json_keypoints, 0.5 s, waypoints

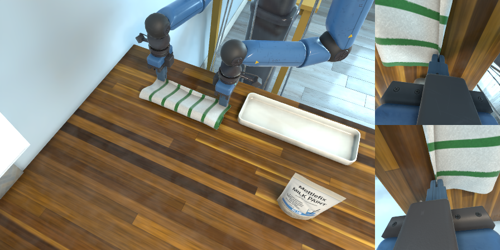R 309 -202 21, 0 0 -100, 99 17 0, 2. L 267 45 21, 0 -1 -100, -99 -17 0, 2. Base. Camera 835 305 797, -44 -33 -84, -60 80 1
{"right": {"points": [308.6, -201.3, 141.1, 297.8, -203.6, 21.1, 319.7, -199.8, 21.1]}, "left": {"points": [267.5, 46.1, 140.6, 256.4, 43.6, 20.6, 278.3, 47.3, 20.6]}, "base": [0.0, 0.0, 0.000]}

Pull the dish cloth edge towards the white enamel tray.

{"right": {"points": [309.9, -202.0, 143.2, 282.2, -207.1, 23.3, 337.6, -197.4, 23.2]}, "left": {"points": [267.9, 45.7, 143.1, 240.0, 40.6, 23.2, 295.5, 49.9, 23.0]}, "base": [0.1, 0.0, 0.000]}
